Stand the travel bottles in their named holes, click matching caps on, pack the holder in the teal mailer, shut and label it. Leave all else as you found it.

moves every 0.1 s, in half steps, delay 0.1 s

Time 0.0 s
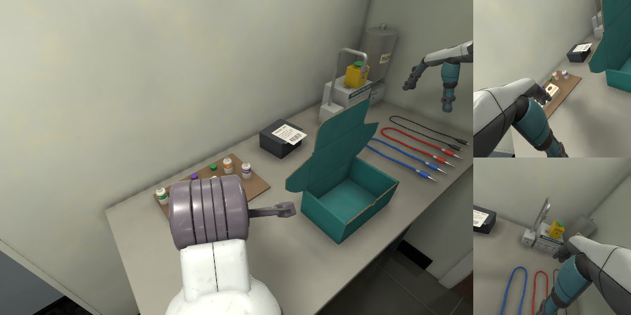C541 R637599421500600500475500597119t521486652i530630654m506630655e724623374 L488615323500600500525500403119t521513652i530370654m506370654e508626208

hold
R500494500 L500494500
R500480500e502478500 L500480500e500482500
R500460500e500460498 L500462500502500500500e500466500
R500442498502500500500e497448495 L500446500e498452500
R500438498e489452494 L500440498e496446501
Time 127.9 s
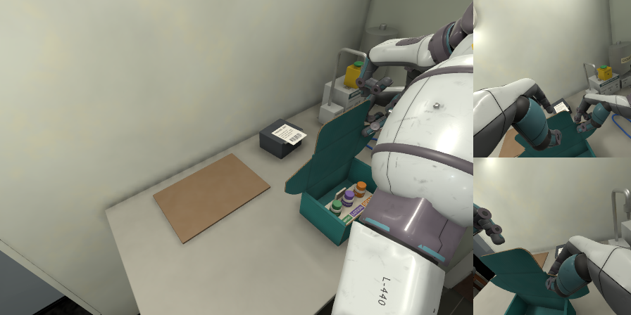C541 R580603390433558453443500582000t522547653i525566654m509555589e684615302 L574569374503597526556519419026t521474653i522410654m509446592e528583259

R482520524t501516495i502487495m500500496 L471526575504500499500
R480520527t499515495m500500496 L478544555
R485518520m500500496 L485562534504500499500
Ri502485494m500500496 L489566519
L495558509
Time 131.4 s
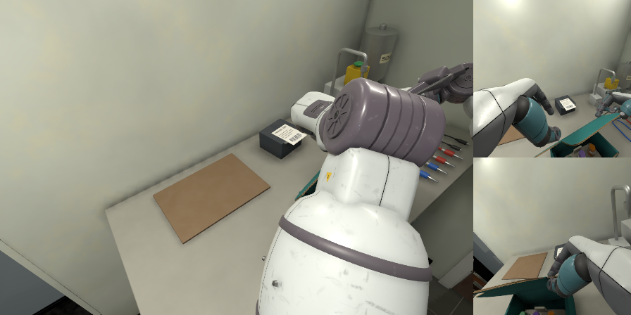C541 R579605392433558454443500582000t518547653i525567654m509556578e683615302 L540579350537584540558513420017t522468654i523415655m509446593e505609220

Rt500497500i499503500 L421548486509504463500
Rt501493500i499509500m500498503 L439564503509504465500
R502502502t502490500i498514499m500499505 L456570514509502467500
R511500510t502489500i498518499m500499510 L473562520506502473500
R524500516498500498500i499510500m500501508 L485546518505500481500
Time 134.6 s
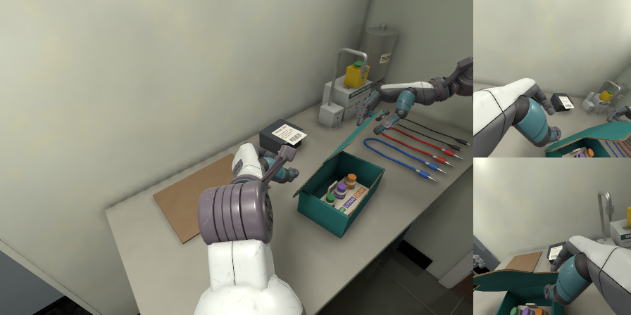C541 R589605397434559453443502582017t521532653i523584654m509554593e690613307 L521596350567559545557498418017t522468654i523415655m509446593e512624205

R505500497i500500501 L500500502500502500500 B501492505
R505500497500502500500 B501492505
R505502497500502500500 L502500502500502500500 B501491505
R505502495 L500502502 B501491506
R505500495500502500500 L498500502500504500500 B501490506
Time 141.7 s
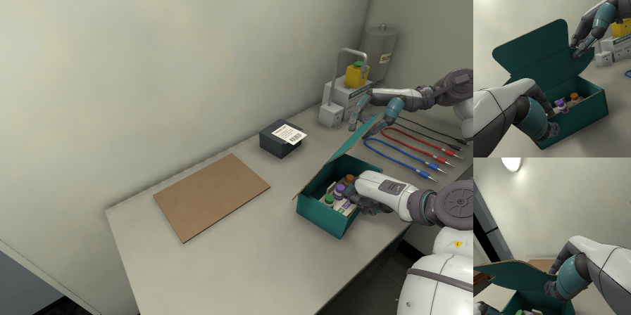C541 R579605392434557451431479570005t522539653i524574655m509554592e700627321 L571631348495596529568524431001t522457654i524425655m509446593e547630215

Rt499503500i500496500 Lt499495500i500505500
Rt500503500i501496500 Lt500495500i501505500
Rt500503500i500501500 Lt500498499i500503499
Rt500503501 Lt501494497i501507497m500500498
Rt500503501 Lt501489495i502513495m500501496
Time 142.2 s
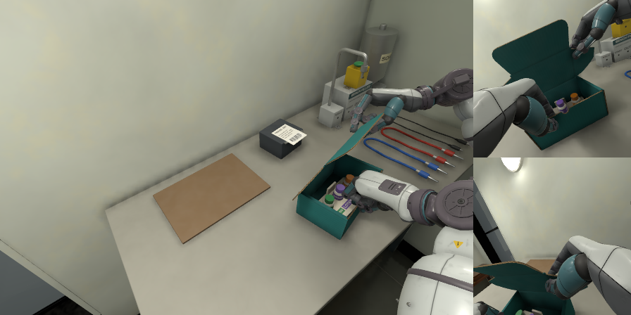C541 R579605392434557451431479570000t521544653i525570655m509554592e700627321 L571631348495596529568524431000t521451654i524430656m509446593e547630215

Rt500504500 Lt502485494i503515494
R495504505495500495500t500506500 Lm500500496
R491502509489500490500t500503499i500497499m500500501 Lm500500496
R486500512486500488500t500507497i501491497m500500498 L498500502m500500496
R484500514486500488500t501512495i502486495m500500496 Lt501487496m500500496
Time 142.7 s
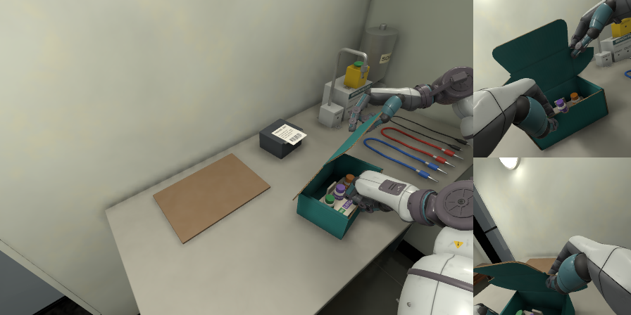C541 R578604392435557449431483570000t521549654i524571655m509554592e699625323 L571631348495596529568524431000t522450652i525431654m509446587e547630215

R481500519486500486500t502515494i503485495m500500496 Lm500500496
R478500525488500486500t502513496i502489497m500500496 L500500500
R471502530491500491500t501514495i502488496m500500496 Lm500500497
R464506537493500493500t500513495i501490496m500500496
R460514539495500493500t500514495i501488496m500500496 Lm500499498
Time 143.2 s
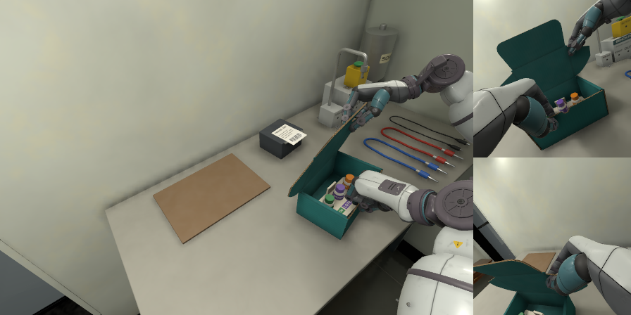C541 R574603397441557443429498571000t523550653i525568654m509554585e693616329 L571631348495596529568524431000t522450652i525431654m509446581e547630215

R460520541495500491500t500515494i502488495m500500496
R464526537493502491500t500515495i502487495 Lm500498499
R471530532491502491500t499514495m500501498
R490524515497502493500m500501498
R507514497502500498500
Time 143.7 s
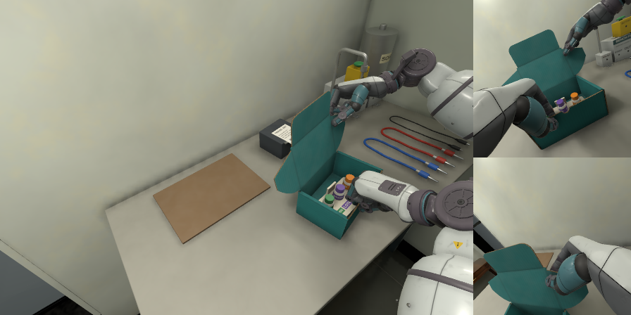C541 R565605406444556439429506570000t525551652i524569654m509555580e680603333 L571631348495596529569524431000t522449652i525431654m509444579e547630215

R516508486506502503500
R516506486505502505500t496512495i503484494
R511508492504500503500
hold
hold
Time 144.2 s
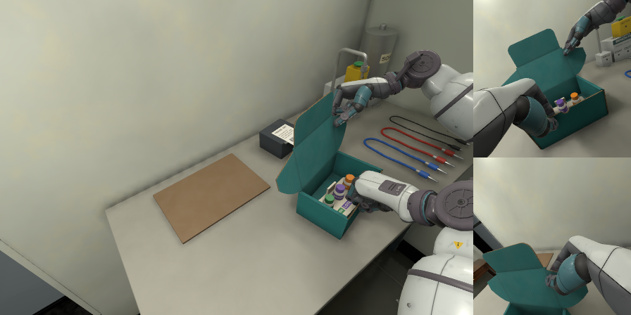C541 R567605404443557441430503571000t525552652i525569655m509555579e684607332 L571631348495596529568524431000t522449652i525431654m509444579e547630215

Rt495512496
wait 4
L499500504
hold
hold
L500502502
Rt494511496
hold
R499514504 Lt501493498i501508498
R495516507 Lt499500500i500501500
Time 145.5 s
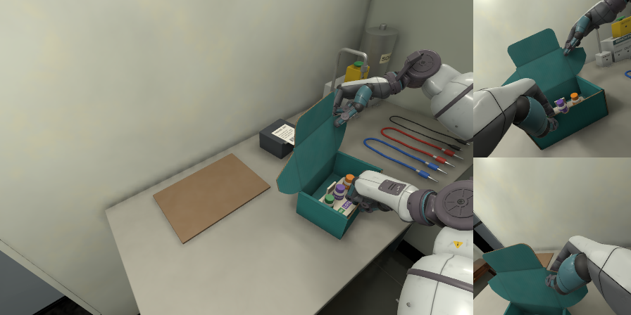C541 R567605404443557441429503571000t525552652i525569655m509555579e684607332 L571631348495596529568524431000t522450653i525431654m509444579e547630215

R493518509 Lt500501500i500499500
hold
Lt500500499i500499499
Lt500501500
Rt493511495i503483493 L500488502t500502500i500498500e493490505
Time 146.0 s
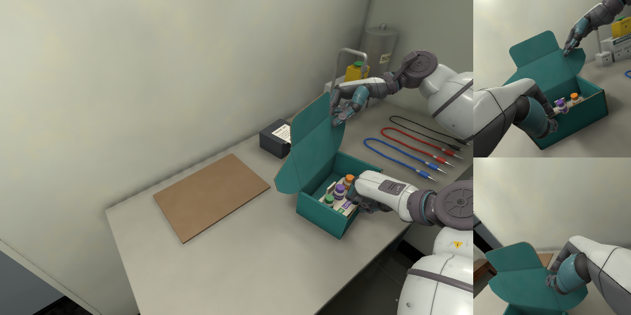C541 R565605405443557441429503571000t525552652i525569655m509555579e682606332 L571631348495595529568524431000t521452653i525429654m509444579e547630215

L500466502t500508500i499494500m500500502e490484513
L499444506t500511500i498490500m500502508e488476525
L499434510t500513500i498488500m500502509e491474533
L497420522t500513500i498489500m500499505e495466550
L496410538498498498500t500512500i498489500m500499504e499458564
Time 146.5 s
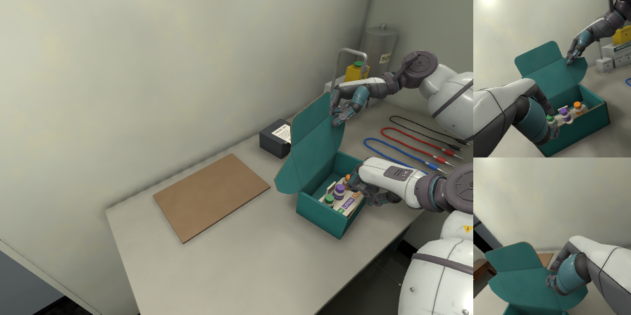C541 R565605405443557441429503571000t525551652i526569654m509555579e682606332 L571620349495595530568525431013t521465653i523417654m509446587e545626220

L497402550499498496500i499494500e503448577
L496398554m500500503e505442579
Rt492511496 L496396554500498498500m500500502e505440578
L496396554500498498500m500500502e507436576
L494398556e509432574
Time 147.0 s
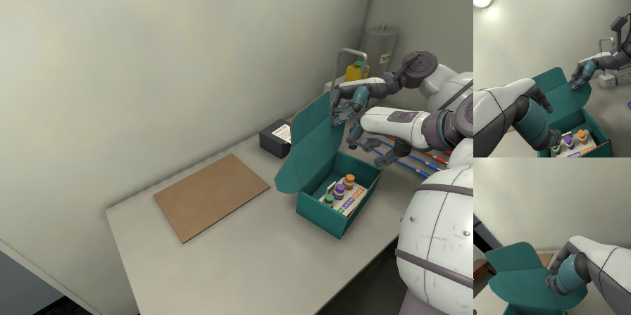C541 R566605405443557441429503571000t525551652i526569654m509555579e682606332 L570595361497596529570523432027t521474653i522409654m509445591e546613238

L491400561500498498500m500501501e512428570
L482412570e514430567
L470428582502498498500e502416555
L456454593e492414541
L445474597502500498500e500426538
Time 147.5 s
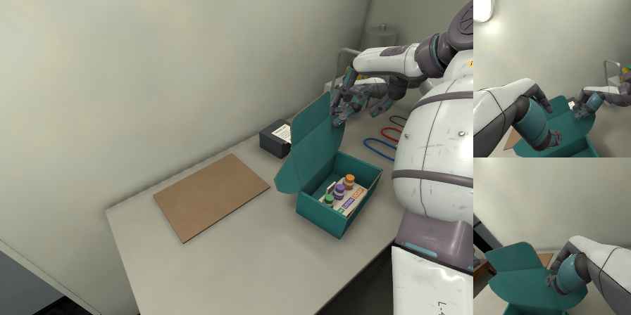C541 R566605405443557441429503571000t525551652i526569654m509555579e682606332 L567573378499596528571521433026t521475653i522409654m509446592e549594255

L444500593e513454534
L447520583e520474529
L460540565e516496516
L474562539502498500500e510520501
L487570518e503534490
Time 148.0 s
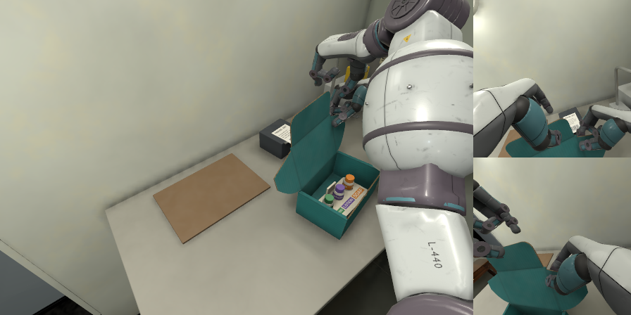C541 R566605405443557441429503571000t525551652i526569654m509555579e682606332 L555575398500596528571520433026t521475653i522409654m509446592e552582264

L491564507
L500542498
L516514488502500500500
L530496476504500503500
L537490469
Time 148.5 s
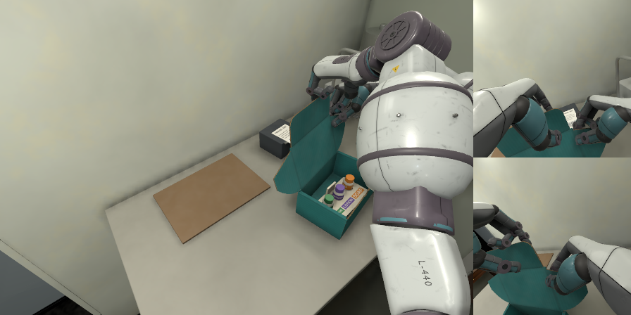C541 R565605405443557441429503571000t525551652i526569655m509555579e682606332 L556584397499596529571521433026t521475653i522409654m509446592e552588261

L537498465
L539504467500500500500
L537512471500500502500i500502500e494518483
L530516476
L520516485i500505500
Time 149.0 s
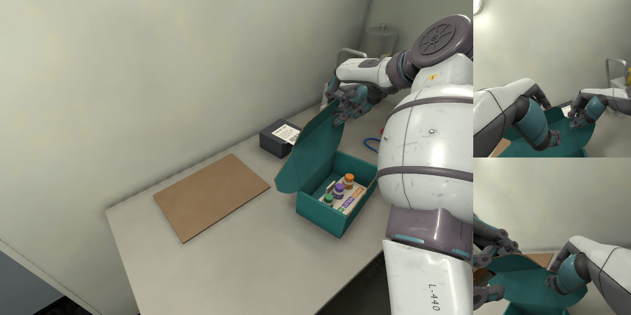C541 R566605404443557441429503571000t525551652i526569654m509555579e682606332 L565583388497595532571524434028t521475653i521405655m509446592e551593258

Li500506500
L502510502i501506500
Li500505500
hold
Li500503499
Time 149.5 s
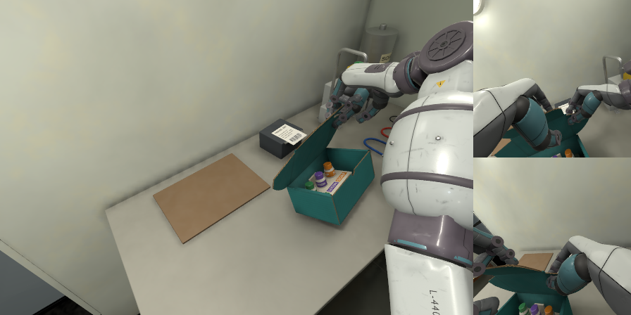C541 R566606405443557441429503571000t521550653i526568654m509555578e682606332 L567585387497595531571524434026t521475653i522410655m509446592e551595256

hold
hold
hold
L495484505i500501500
L493466507
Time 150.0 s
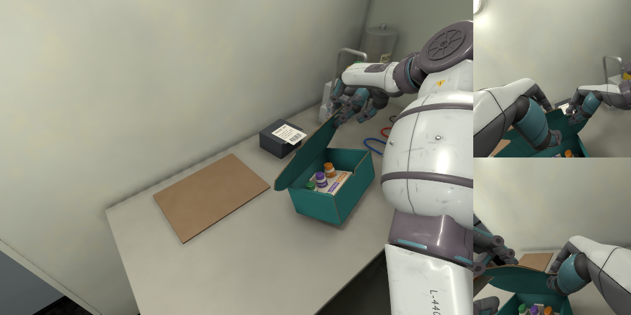C541 R566606405443557441429503571000t521550653i526567654m509555578e682606332 L567585387497595531571524434026t521475653i522411654m509446592e551595256

Rt497513495i501486495 L491446505
L494442501i500501500
L495432495i500499500
R502510500 L497432490i500498500e489460508
R509508493504500503500 L497442490
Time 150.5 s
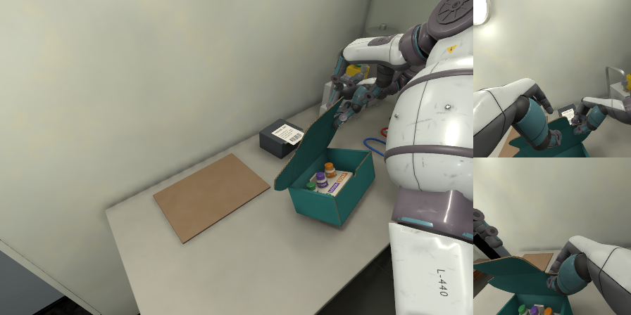C541 R565606405443557441429503571000t520550653i525567654m509555578e682606332 L566571386497595531571523434026t521475653i522411655m509446592e551588260

R518506485507498505500 L499460492
R525506479509498507500t499513495 L500480498
R527506480507498509500 L502494500
R527508482507498509500
R525508481507498509500 Li500501500
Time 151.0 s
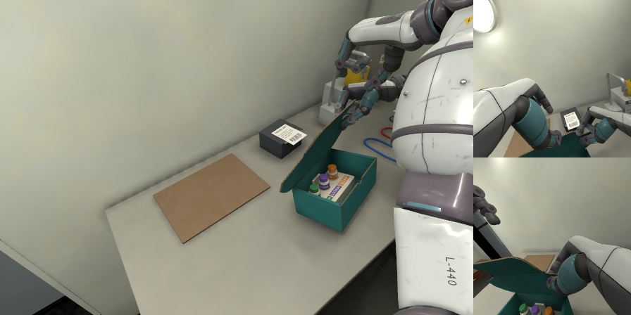C541 R570605401440557444429495570000t521550653i525567654m509555578e688613330 L566563385497595531571524434026t521475653i522409655m509446592e549583261

R525508479507498507500 L498504498502500502500t500496500i500504500
R526510477507498507500 L499504492501500504500
R525510479509498507500 L502506484501500506500i500504500
R525512479509498509500 L503504482501498506500t500497500i500504500
R523514481507496509500 L503506478501498508500
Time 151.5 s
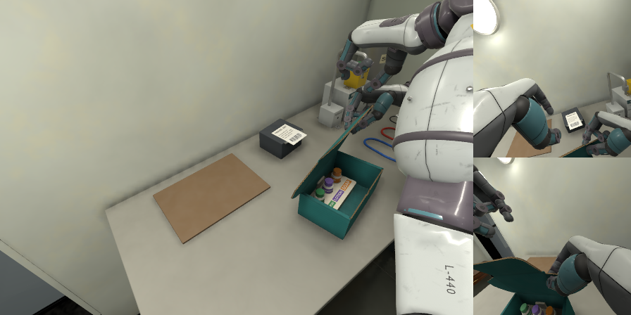C541 R576605395437557447429485569000t520550653i525567654m509555578e695621325 L566564382494595532570526434020t521471653i522414655m509446592e548584260

R521512483505496507500t500511496i502490496 L504506474503498508500t500497500i500502500
R511506492503498505500t500504499i500497499 L504508470503498510500t500499500i500502500
R500502502t500499500i500501500 L505508466502498512500t500495499i501507498m500500498
R493498507 L505508464502496512500t500499500i500501500m500500501
R491498509t500499500 L505508464502496512500t500498500i500502500m499500500
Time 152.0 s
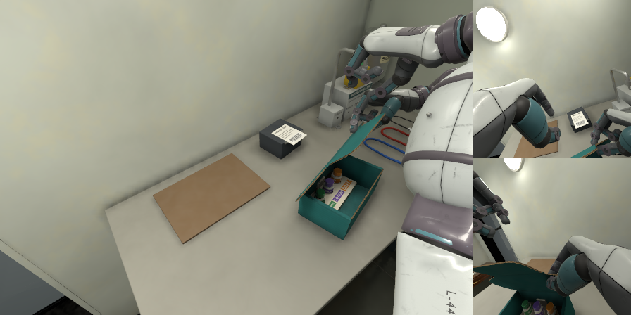C541 R578605393435556448429479567000t520548653i525568654m509555578e698626322 L566565375485593534569535436013t522466652i523420654m509446591e545587255

Rt500499500i500501500 L505508464502498512500t501493499i501506499m500500497e481506477
Rt500497500i499503500 L506508462502498512500t500501500i500499500m500500501e479504475
Rt500492500i498508500m500499503 L506508462502498512500t499503501i499495501
R502498502t501497500i499504500m500499506 L507508463502496512500t499504501
R514488512t501496500i499506500m500499506 L506508462502496512500
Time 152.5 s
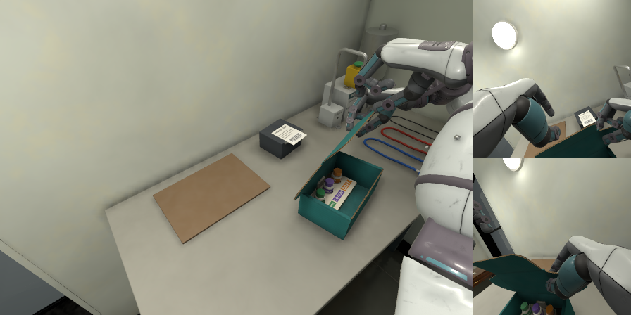C541 R578605394435556448429479567001t520543653i524574654m509555580e697625323 L567566366474589537566544439014t521467653i523418655m509446593e541590249

R529476524t500494500i499506500m500500505 L505510464502498512500
R547460537t500493500i499507500m500500504 L505508466502498512500
R556454543m500500503 L505506468502498512500
R558460531501500496500i500501500m500500503 L506506471503498510500
R555476510501500490500i500499500m500500503 L506506475501498508500
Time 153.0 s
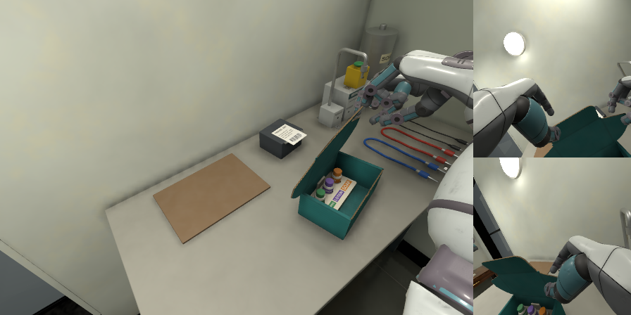C541 R587597401435556448429479567012t521536653i523583654m509554588e700621327 L568568357464585539562553442015t521467653i523417655m509446593e538592244

R550500475505502482500m500500503 L503506478501498506500e491498491
R547520444505502477500m500500503 L503504482501498506500e491494491
R538540421506502473500m500500503 L502504486
R527548415506502473500 L501500490499498504500
R502562415504500474500
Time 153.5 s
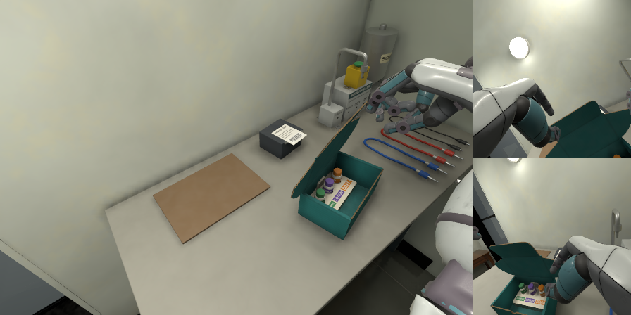C541 R599601391445569452427489568012t521535653i523582654m509554592e714622326 L568569352459582540560557444015t521467653i523417655m509446593e535592241

R479568422503500478500
R460570431502500484500
R454568441502500488500 L498502500
R460552456501500490500
R472536470
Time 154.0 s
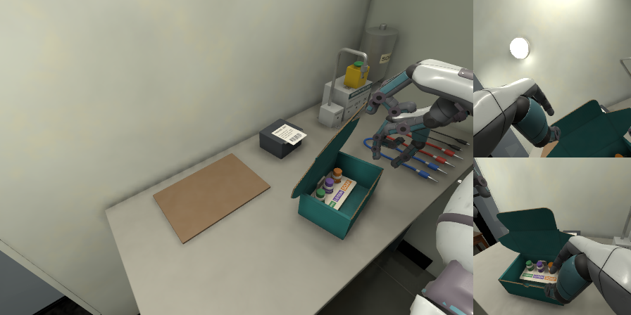C541 R592618373456577455427499568012t521535653i523582654m509554593e718629320 L568569352458582539560557444015t521467653i523417655m509446593e535592241

R486518486503500496500
hold
hold
hold
hold
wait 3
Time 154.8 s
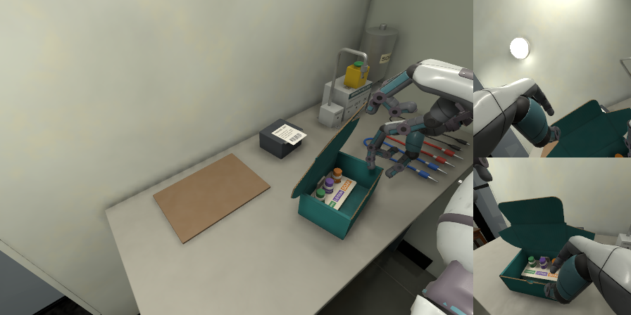C541 R590621371458579456427500569012t521535653i523582654m509554593e716631319 L568569352458582539560557444015t521467653i523417655m509446593e535592241

L500500498
hold
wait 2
R498514498498498500500 L484508516497500495500
R497530495498496500500 L467518532493498491500
R495540493500494500500 L455526544490496488500
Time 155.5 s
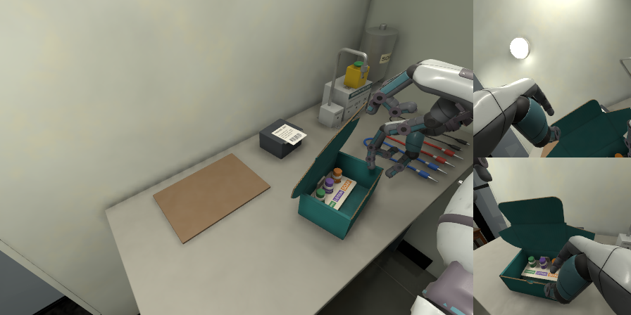C541 R590622370458579455427500568012t521535653i523582654m509554593e716631319 L568569352459583538560556444015t521467653i523417655m509446593e535592241

R495538495 L453530544490496488500e505498509
R495532493 L462534537493498491500e502502502
R497526493t501500500 L470538526t500498500i500502500e501510494
R497514493t500504500i500497500 L479540517500500498500t500495500i501505500e501518490
Rt500504500 L484536512i501505500e499516490
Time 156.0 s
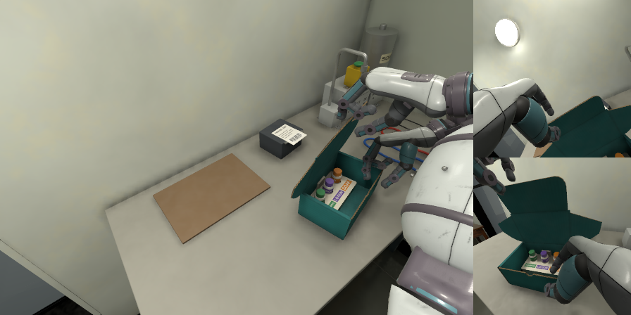C541 R589630369459579454425500566012t521535653i523582654m509554593e716634316 L558578362465588531566547441015t521467653i523417655m509446593e537593242

Ri500496500 L491524507t500496500i501505500
R500502502t500503500i500496500 L497510504t500497500i500505500
Rt500503500i500496500 Lt500497500i500505500
Rt500503500i500496500 Lt500497500i501505500
Rt500503500i500496500 Lt500496500i501505500
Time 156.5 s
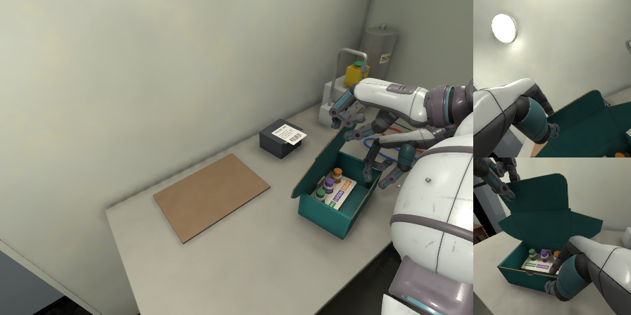C541 R589631369459579454425500566004t521541653i524576655m509554593e716634316 L556582363465588531566547442004t522460653i524425655m509446593e537595241

Rt500503500i500496500 Lt500496500i501505500
Rt500503500i500496500 Lt499496500i500505500
Rt500503500i501496500 Lt499496500i500506500
Rt500503500i501496500 Lt500496500
Rt500503500i501495500 Lt500496500i500502499
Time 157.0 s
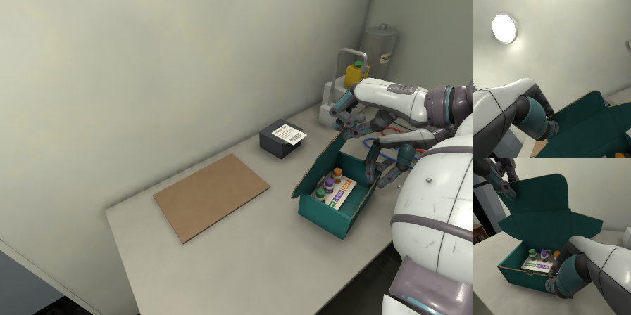C541 R589631369459579454425500566000t521545653i524570655m509554593e716634316 L556582363465588531566547442000t521455653i525432656m509446593e537595241

R500504500t500504500i500496500 Lt501498499i501505498m500500499
R500506500t500502499i500498499 Lt501493497i502510497m500500497
Rt501507498i501493497m500500497 L500502500503500505500t501488496i502515495m500501496
Rt501512496i502488495m500499496 L502504498507500509500t501487496i502515495m500500496
Rt501512496i502487495m500499496 L502508498508500511500t501486496m500500496
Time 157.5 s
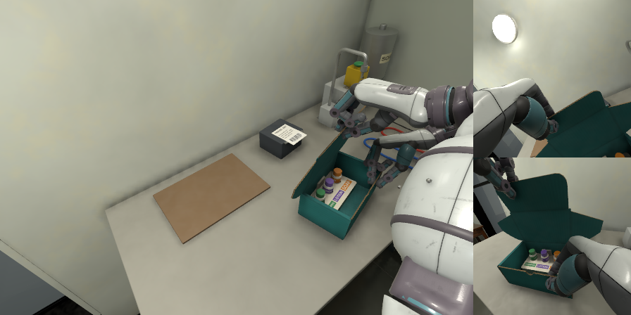C541 R589631369459579454425500566000t522547653i525567655m509554592e716634316 L556582363464588532566548442000t521453653i525435655m509446590e537596241

Rt501513496m500500496 L502510498510500512500m500500496
Rm500500496 L500512500510500512500m500500496
Rm500500496 L500514500508500511500m500500496
Rm500500496 L498516502508500511500
L498518502510500512500m500500496
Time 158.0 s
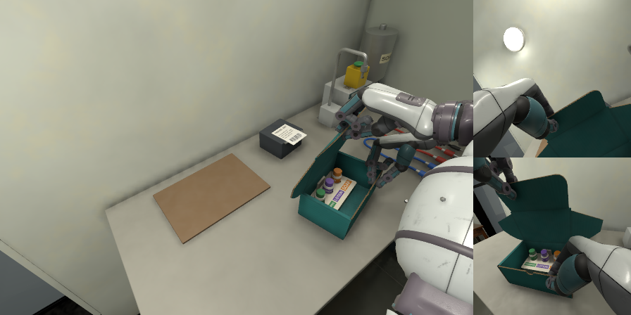C541 R589631369459579454425500566000t522549653i525566655m509554586e716634316 L556583363456581539561559447000t521452653i525435655m509446584e536598238

Ri502487495m500500496 L497522504510500512500
L495524503508500511500
Rm500501497 L495524505508500511500t502488496m500498498e496508485
L493526505508500511500e494506485
Rm500501498 L493528507508500511500
